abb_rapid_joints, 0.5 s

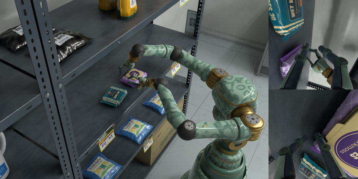R joints 112 58 -81 80 -103 88 34, 526 -340 34, 45 -11 -88, -86 22 -47, 12, tips 0 -15 96, 0 8 103. L joints 98 -1 -74 83 -150 52 57, 513 -210 85, 74 -63 -25, 19 -15 97, 15, tips 0 14 96, 0 -12 104. Torso joints 248. Camera 705 873 953, -15 -75 -64, -98 19 0
T_ROB_R: MoveAbsJ [111.6,58.3,-81.1,80.0,-102.9,87.7,34.3], vmax, fine, tool0;
T_ROB_R: g_MoveTo 11.6;
T_ROB_R: Set_thumb [0.0,-14.6,96.3];
T_ROB_R: Set_index [0.0,8.0,103.3];
T_ROB_L: MoveAbsJ [98.1,-1.1,-74.2,83.2,-150.3,52.4,57.4], vmax, fine, tool0;
T_ROB_L: g_MoveTo 14.9;
T_ROB_L: Set_thumb [0.0,14.1,96.2];
T_ROB_L: Set_index [0.0,-11.7,103.8];
Set_torso [248.2];

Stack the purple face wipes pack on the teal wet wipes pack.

T_ROB_R: MoveAbsJ [111.9,61.0,-80.5,87.6,-102.6,89.6,39.0], vmax, fine, tool0;
T_ROB_R: g_MoveTo 14.2;
T_ROB_R: Set_thumb [0.0,-14.5,96.3];
T_ROB_R: Set_index [0.0,10.7,103.8];
T_ROB_L: MoveAbsJ [98.1,-1.1,-74.1,83.3,-150.3,52.4,57.5], vmax, fine, tool0;
T_ROB_L: Set_thumb [0.0,13.6,95.4];
T_ROB_L: Set_index [0.0,-12.4,104.2];
